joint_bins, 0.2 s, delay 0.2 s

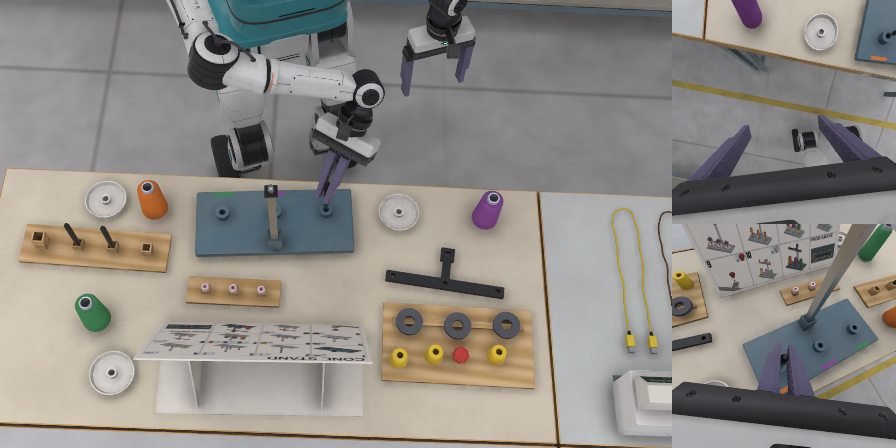R joints 95 0 -108 79 -109 95 -51, 541 -59 128, 37 -43 -82, -76 -65 0, 11. L joints 104 62 -96 128 -85 89 -114, 373 240 188, 8 0 -100, 0 -100 0, 116. Torso joints 355. Base. Camera 1273 -324 1677, -39 16 -91, 30 95 4

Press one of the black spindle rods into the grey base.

125 127 126 127 126 126 129 13 128 128 128 128 128 128 128 231 128 128 128 128
